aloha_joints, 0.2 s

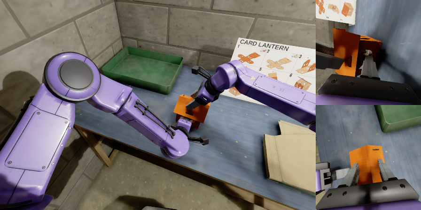R joints 95 43 86 97 78 73 -40, 570 -90 125, 22 41 -89, 94 -34 8, 56. L joints 116 -3 46 111 10 69 23, 510 -78 50, 81 -29 -51, -48 17 -86, 0. Torso joints 658. Base. Camera 126 9 591, 65 8 -75, 12 -99 0
[2.033, -0.060, 0.804, 1.940, 0.167, 1.212, 0.405, 0.00, 1.656, 0.758, 1.506, 1.687, 1.354, 1.271, -0.695, 0.60, 0.658, 0.000, 0.000, 0.000]

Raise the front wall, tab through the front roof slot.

[2.034, -0.057, 0.807, 1.934, 0.173, 1.204, 0.401, 0.00, 1.657, 0.770, 1.495, 1.728, 1.295, 1.238, -0.650, 0.59, 0.656, 0.000, 0.000, 0.000]
